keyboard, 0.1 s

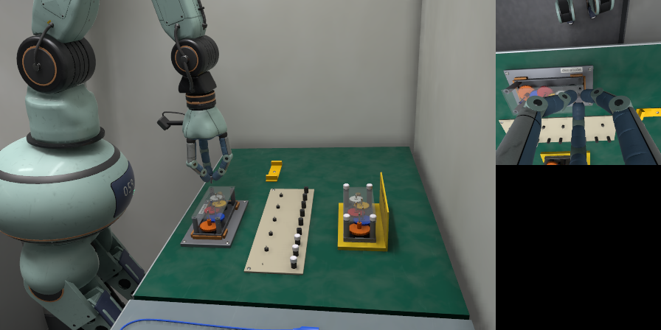R -114 388 908, 0 100 0, 70 0 72, 7, tips 0 -11 146, 11 6 146, -10 6 146. Base. Camera 475, -3 38 92, 100 8 0

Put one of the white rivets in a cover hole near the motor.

> a1 w1 x7
